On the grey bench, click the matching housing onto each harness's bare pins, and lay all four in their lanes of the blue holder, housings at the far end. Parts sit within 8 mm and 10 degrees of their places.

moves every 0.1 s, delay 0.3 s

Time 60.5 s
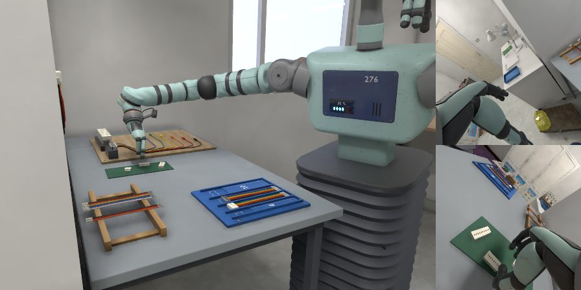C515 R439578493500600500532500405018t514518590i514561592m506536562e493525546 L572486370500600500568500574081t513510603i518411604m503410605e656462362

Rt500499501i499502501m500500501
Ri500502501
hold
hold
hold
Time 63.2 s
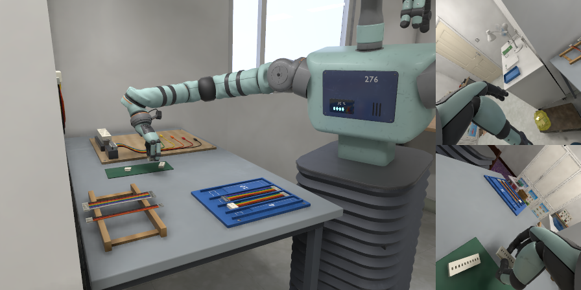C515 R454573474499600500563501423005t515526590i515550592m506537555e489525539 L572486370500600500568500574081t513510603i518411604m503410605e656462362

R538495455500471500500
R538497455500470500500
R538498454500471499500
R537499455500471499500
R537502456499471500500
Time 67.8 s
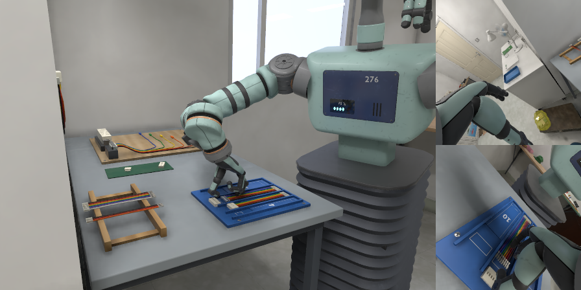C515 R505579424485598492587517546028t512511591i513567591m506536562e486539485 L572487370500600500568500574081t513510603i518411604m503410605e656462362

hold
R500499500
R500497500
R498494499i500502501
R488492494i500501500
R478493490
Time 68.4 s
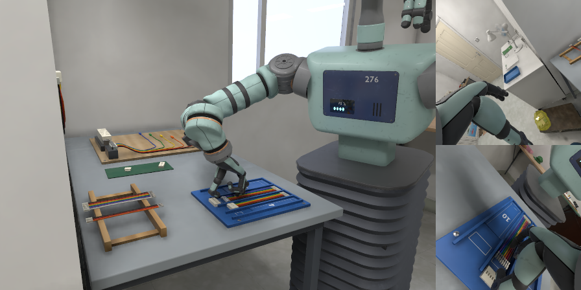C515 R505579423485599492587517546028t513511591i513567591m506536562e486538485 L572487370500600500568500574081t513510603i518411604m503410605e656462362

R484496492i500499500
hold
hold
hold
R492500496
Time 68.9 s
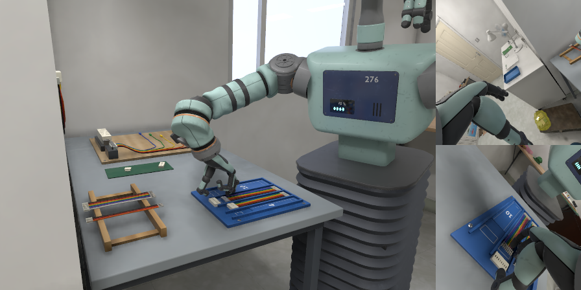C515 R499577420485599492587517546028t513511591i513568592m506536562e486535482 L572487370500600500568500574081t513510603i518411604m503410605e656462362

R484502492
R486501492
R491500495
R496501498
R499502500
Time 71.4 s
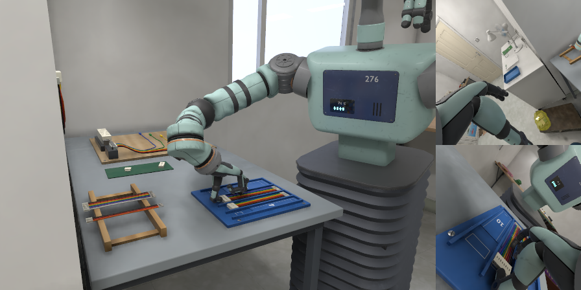C515 R508581424511599506588487546028t513511591i513568592m506536562e487537480 L572486370500600500568500574081t513510603i518411604m503410605e656462362

R507499504
R508499505
R509500505
R510500505t499503499
R510501506t499505499
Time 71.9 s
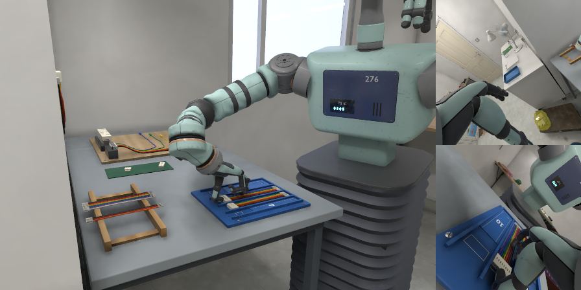C515 R509581425511599506588487546030t513510591i513568592m506536562e487537481 L572487370500600500568500574081t513510603i518411604m503410605e656462362

hold
Rt499508498
Rt499509498
Rt499510497
Rt500511497
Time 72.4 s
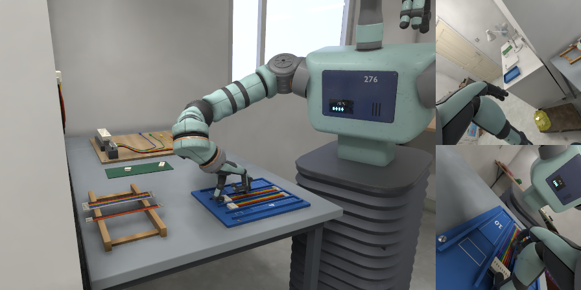C515 R510580426511599505588488546034t513506592i513568592m506536562e486538483 L572487370500600500568500574081t513510603i518411604m503410605e656462362

Rt500512496
R504501502t500512496
R500500500t500512496
R497498498t499511496
R493496496500500501500t499509496
R488494494496500507500t499506496
R485494493492500514500t500502498
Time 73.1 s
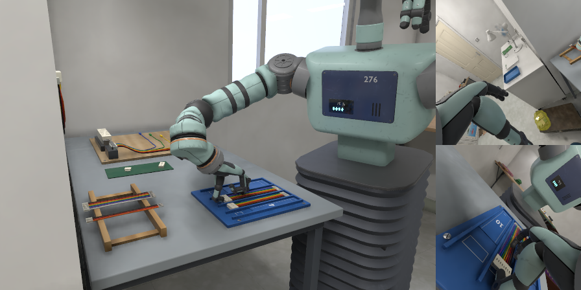C515 R509581425511599506588488546028t513511591i513568592m506536562e487537482 L572487370500600500568500574081t513510603i518411604m503410605e656462362

R485494493491500517500t501494502
R487495494491500517500t501492503
R493499496495500511500t500493503
R497502499
Rt500498501
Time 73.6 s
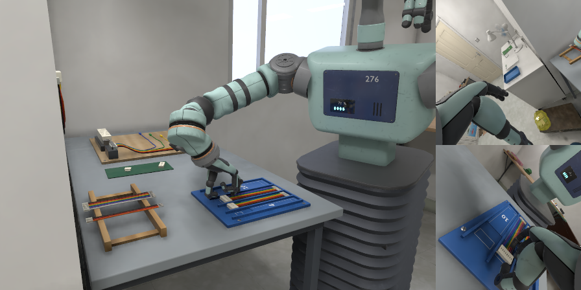C515 R501578421491599495588511546023t513517588i513568592m506536562e486536482 L572486370500600500568500574081t513510603i518411604m503410605e656462362

R499500501
R498500500
R497500499
R497500499499500500500
R498499500
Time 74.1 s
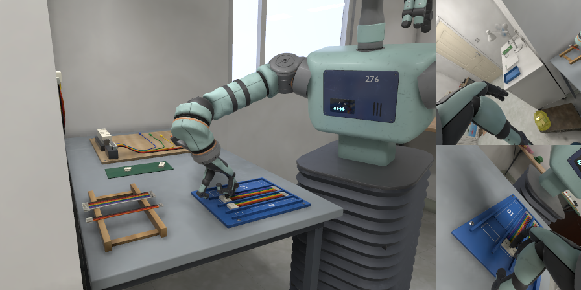C515 R499579420484598492587517545028t513511591i513568591m506536562e486536482 L572486370500600500568500574081t513510603i518411604m503410605e656462362

R499496500
R500492501501500499500
R504489503502500496500
R508488504504500492500
R511490506505500490500
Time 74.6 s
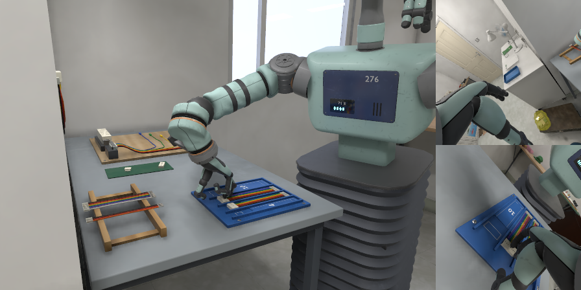C515 R497578419485599492587517545028t513511591i513568592m506536562e486535481 L572487370500600500568500574081t513510603i518411604m503410605e656462362

R512493507505500491500
R509496505503500494500
hold
hold
R500499501
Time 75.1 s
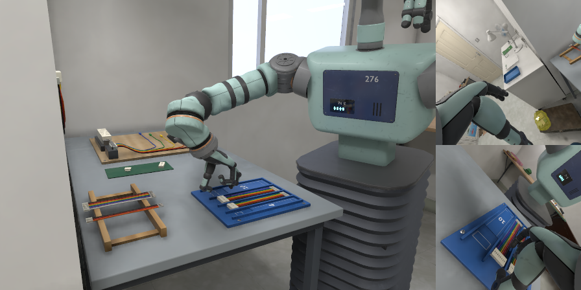C515 R502574422499600500589501546028t513511591i513568592m506536562e485531481 L572486370500600500568500574081t513510603i518411604m503410605e656462362

R499498501500502500500t500501500
R493490500500510500500i500499500
R484482499500520500500e496496509
R467481497500529500500i500499500
R451483496500536500500
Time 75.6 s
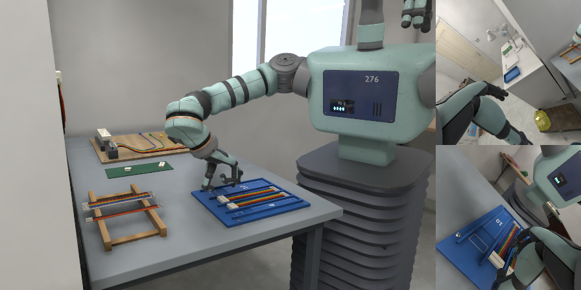C515 R501572422500600500592500540028t513512591i513568592m506536562e484530482 L572487370500600500568500574081t513510603i518411604m503410605e656462362

R444487494500539501500
R442491494500539501500
R441495494500539501500
R442499493499539501500
R442504493499539501500
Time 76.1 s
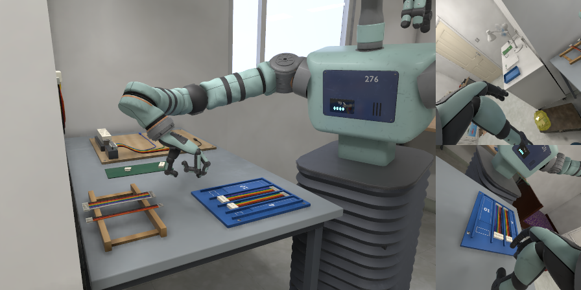C515 R479565419500600500598500482027t513512591i513567592m506536562e482527487 L572486370500600500568500574081t513510603i518411604m503410605e656462362

R445508494500538501500
R460512496500533502500
R476513497500525502500
R489509499500514502500
hold
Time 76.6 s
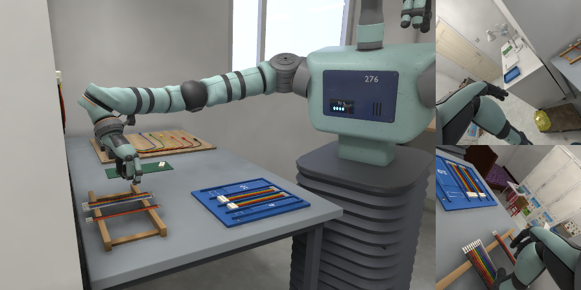C515 R446568415501600500557499418027t513512591i513567592m506536562e482524484 L572487370500600500568500574081t513510603i518411604m503410605e656462362

R501499501
hold
R502500501
R502509501
R502518501
R502517501
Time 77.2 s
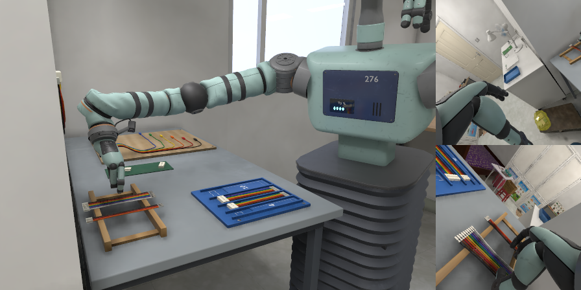C515 R443571415500600500546500411027t513512591i513567592m506536562e482526485 L572486370500600500568500574081t513510603i518411604m503410605e656462362

R502511501
R502504501
R502500501
hold
hold
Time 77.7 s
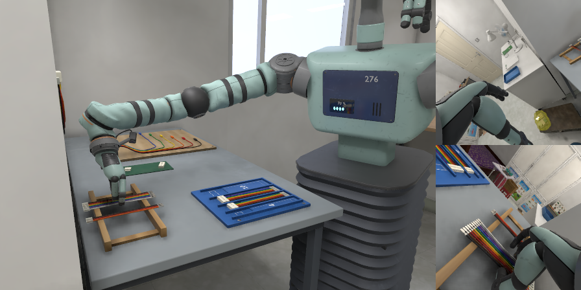C515 R443579415500600500547500411027t513512591i513567592m506536562e483529483 L572487370500600500568500574081t513510603i518411604m503410605e656462362

hold
hold
R502497501
R503497501
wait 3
Rt501505500i501495500
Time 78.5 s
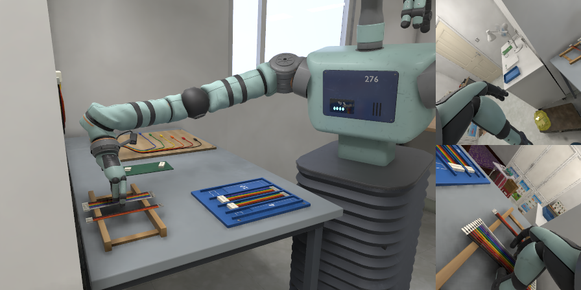C515 R443579415500600500547500412027t513512591i513567592m506536562e483529484 L572486370500600500568500574081t513510603i518411604m503410605e656462362

hold
Ri501495500
Ri500495500
Ri500495500
Ri501495500
Rt499499499i500499499
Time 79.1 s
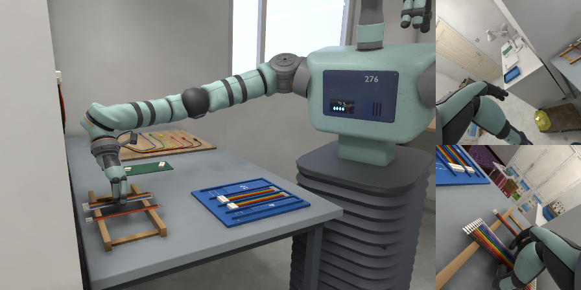C515 R443579415500600500547500411019t514517591i514561592m506536562e483529484 L572486370500600500568500574081t513510603i518411604m503410605e656462362

Rt500501499i501498499m500500498
R502496501i500499499m500500497
R502493501t500503499i500496499
R505488502m500500497
R510484504499500500500m500500497
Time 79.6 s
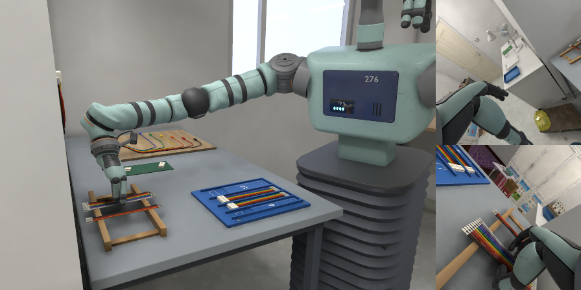C515 R443579415500600500547500411018t514516590i514558591m506536561e483529484 L572486370500600500568500574081t513510603i518411604m503410605e656462362

R517483507500495501500
R524484509503485502500
R529485510506474503500
R531487511507466505500
R532490511506461507500e499491494
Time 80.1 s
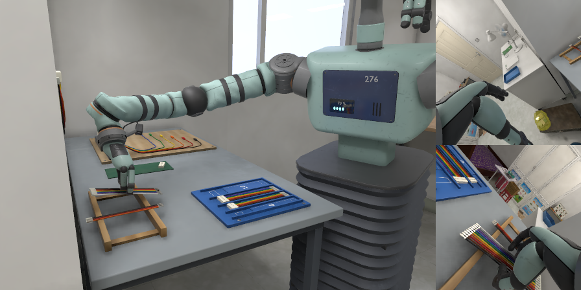C515 R450571417497600502555503417018t514517591i514559592m506536557e481528491 L572486371500600500568500574081t513510603i518411604m503410605e656462362

R532492512505460507500
R532492513504459507500
R532493513503459506500
R532495513501459505500
R532496513500459503500
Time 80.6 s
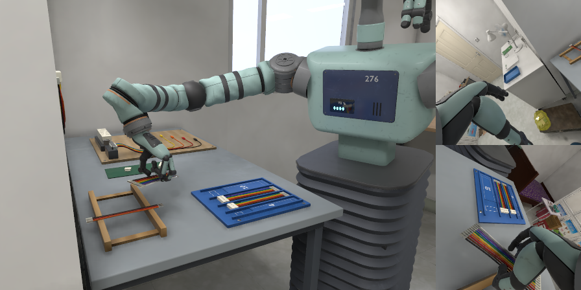C515 R466567424481598504594520474017t514517591i514559592m506536557e480524492 L572487370500600500568500574081t513510603i518411604m503410605e656462362

R531496514501460502500
R531497514501460501500
R531498513501459499500e498492498
R530499512502459497500e497484496
R529499512503459497500e498477492
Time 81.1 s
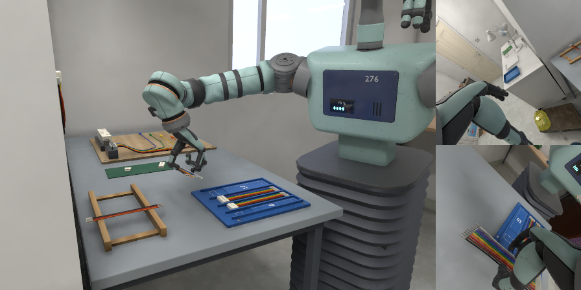C515 R483565430476596487585527546017t514517591i514559592m506536557e480523494 L572486370500600500568500574081t513510603i518411604m503410605e656462362

R530499512505460497500e499477488
R530500512507460497500e501478482
R530502512508460497500e502477479
R529503511509461498500e505476474
R529505510510461500500e508480468
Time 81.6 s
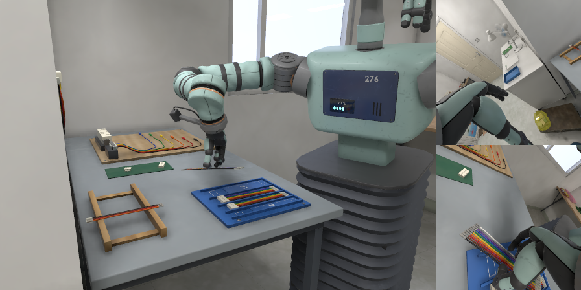C515 R500566437494598483528518594017t514517591i514559592m506536557e479512490 L572487370500600500568500574081t513510603i518411604m503410605e656462362

R527508510509464501500e510489468
R523513509507471502500e509501473
R515511506505481501500e507505481
R506504503502492500500e504503491
hold
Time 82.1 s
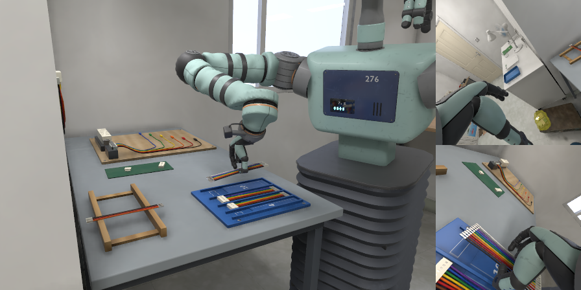C515 R515571443500600498460502592017t514517591i514559592m506536557e483504474 L572487370500600500568500574081t513510603i518411604m503410605e656462362

R500499501
hold
R500504500
R498513500500500500500
R497517500
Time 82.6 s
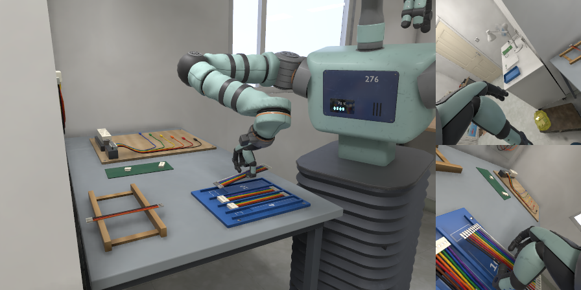C515 R517572443500600500454500589017t514517591i514559592m506536557e483504472 L572486370500600500568500574081t513510603i518411604m503410605e656462362

R498513501
R500508501
R501504501
R501502501
hold
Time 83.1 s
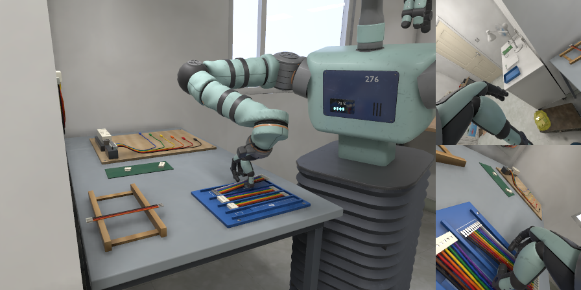C515 R516580443500600500454500589017t514517591i514559592m506536557e483511472 L572487370500600500568500574081t513510603i518411604m503410605e656462362

hold
R500499501t499501500i501496499m500501499
Ri500499500m500500499
R501498501t500499500i500501500m500499500
R501498501t500498500i500502500m500499501
R500497501t500497500i500503500
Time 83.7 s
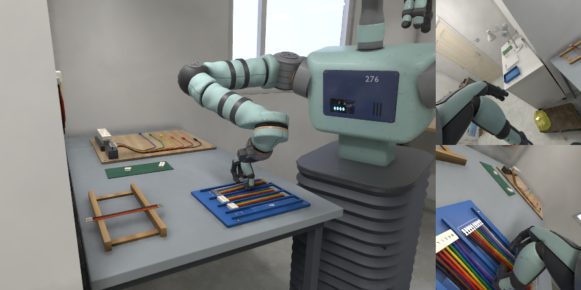C515 R516580443500600500454500589018t514517591i514559592m506537556e483511472 L572487370500600500568500574081t513510603i518411604m503410605e656462362

R500495501t500496500i499506500m500500503
R501492501t500498500m500500504
R500489501m500501504
R497485503
R494483507500501500500m499501502
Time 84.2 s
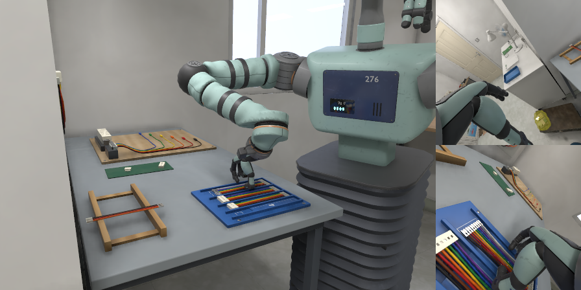C515 R516579443500600500454500589022t514514591i514562592m506536557e483510472 L572487370500600500568500574081t513510603i518411604m503410605e656462362

R490484510499509499500
R486487512497520499500m500500501
R485490514495530499500
R485492515494538499500
R485493515494541500500
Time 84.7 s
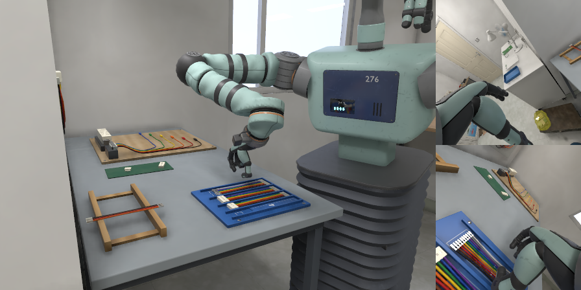C515 R513572445501600499459501591025t514514591i513565592m505537562e482504477 L572487370500600500568500574081t513510603i518411604m503410605e656462362

R485494515494541501500
R485495515495541502500
R486495515495541502500
R486495514495541503500
R485496514497541503500
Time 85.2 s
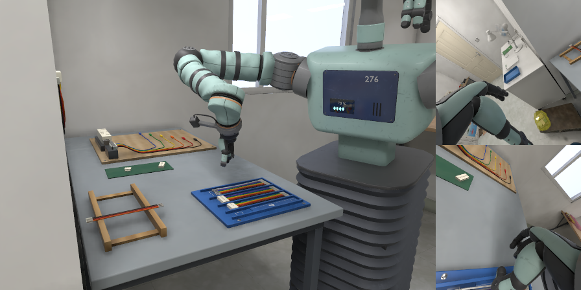C515 R504568452496599488527512595025t514514591i513565592m505537562e478500498 L572487370500600500568500574081t513510603i518411604m503410605e656462362

R485497514498541503500
R486497513498541504500
R486497513499541503500
R485497513499541502500
R485498513500541502500
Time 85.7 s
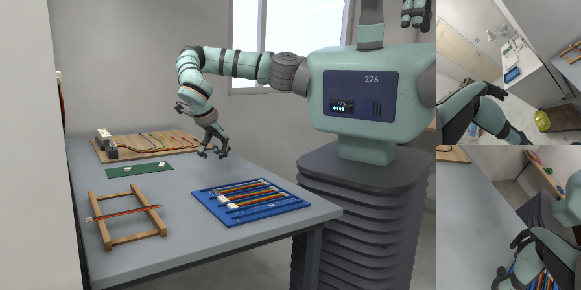C515 R494566461480598491590522538025t514514591i513565592m505537562e481495523 L572486370500600500568500574081t513510603i518411604m503410605e656462362

R484498513500541502500
R484498513500541501500
R484499513500540500500
R484499513500540500500
R484499513499541500500
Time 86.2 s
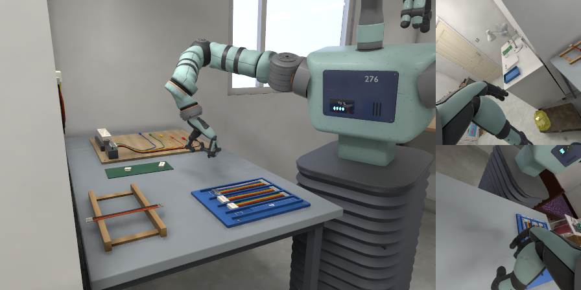C515 R485566469476597510589526462025t514514591i513565592m505537562e489490538 L572486370500600500568500574081t513510603i518411604m503410605e656462362

R484499513498541499500
R483499514498541499500
R483500515497541500500
R484500514496541500500
R485500514496541501500
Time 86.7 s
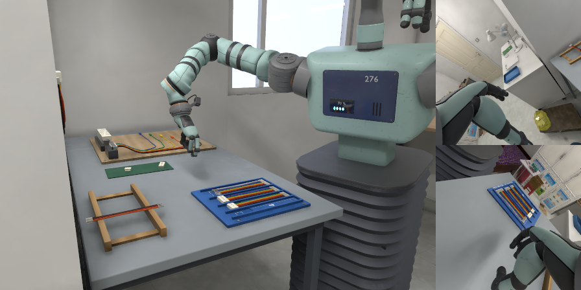C515 R476566476492597522535524410025t514514591i513565592m505537562e497485547 L572486370500600500568500574081t513510603i518411604m503410605e656462362

R485501515496541502500
R484501515495541502500e510495508
R485502515495541503500e507498506
R485502514496542504500
R486503514496542505500
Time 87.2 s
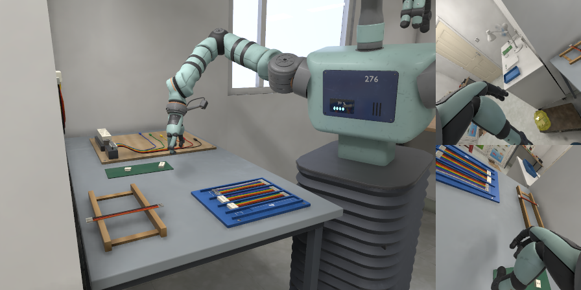C515 R467567484507599515459517410025t514514591i513565592m505537562e504481553 L572486370500600500568500574081t513510603i518411604m503410605e656462362

R485505514497542506500
R485506513498540507500
R488509511498533507500
R491511509499525505500
R495507505500514503500
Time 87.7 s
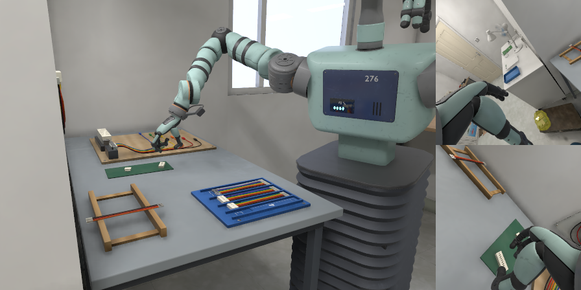C515 R458570492506600502406506466025t514514591i513565592m505537562e503481553 L572486370500600500568500574081t513510603i518411604m503410605e656462362

R499501502501505501500
hold
hold
R500504497t500503500i500497500
R499511494t500505500i500495500
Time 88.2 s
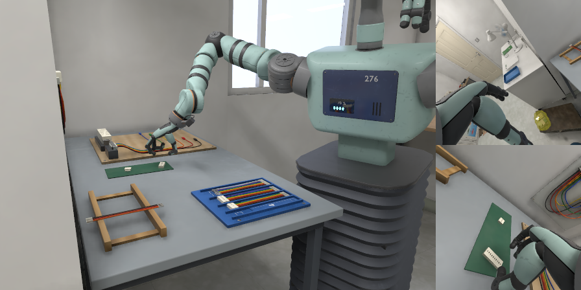C515 R454574495500600500400500497025t514514591i513565592m505537562e500484551 L572486370500600500568500574081t513510603i518411604m503410605e656462362

R499513496
R500513499i500496500
R501512500i500498500
R502510500t500501500
R501505501t500499499i500498499
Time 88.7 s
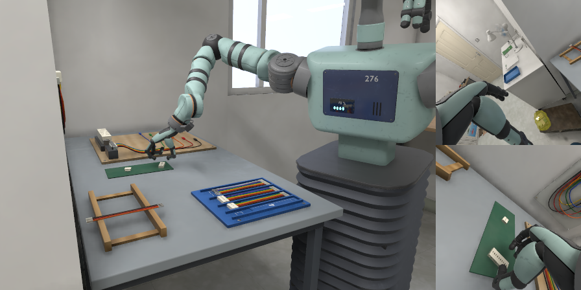C515 R454579493500600500400500497018t514518591i514561592m505537562e496488548 L572487370500600500568500574081t513510603i518411604m503410605e656462362

Rt500502499i500496499m500500498
Rt500503499i501495499m500500497
Rt500504499
Ri500496500m500500497
Ri500497500
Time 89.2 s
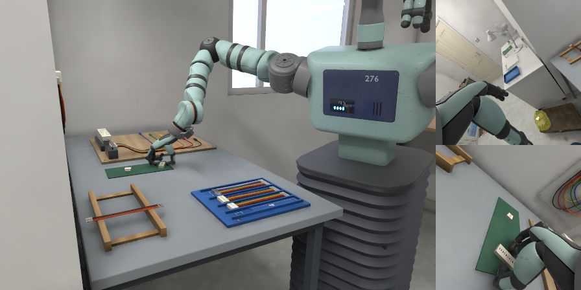C515 R454583493500600500400500497015t514519590i514557590m505537561e495489547 L572486370500600500568500574081t513510603i518411604m503410605e656462362

R502498500t500502500i500497500m500500497
R502495499i500497500
R502491498t500502500i500497500m500500497
R505487494t501502500
R508484490500499501500t501501501i500500501m500500507
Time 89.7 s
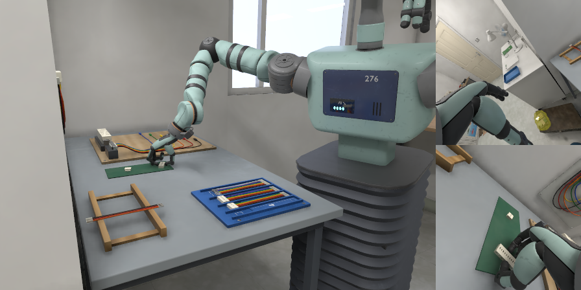C515 R454583493500600500400500497009t514523589i515552590m506537557e495489547 L572487370500600500568500574081t513510603i518411604m503410605e656462362

R511484485501490500500t501504501i500497501
R512486481500480500500t500504501i500497501
R514488479500470500500i500496501
R512491483500470500500t500504500i501496500
R507495492499484500500i501495500
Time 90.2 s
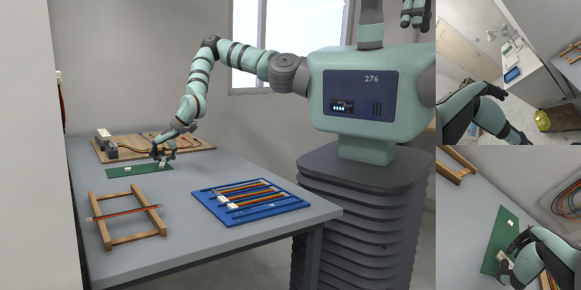C515 R457576487500600501401500486004t515526590i515549591m506537562e497487548 L572486370500600500568500574081t513510603i518411604m503410605e656462362

R502498498t500504500
Rt500504500i500497500
R501498500500500500500t500504500
Rt500504500
Rt500500499
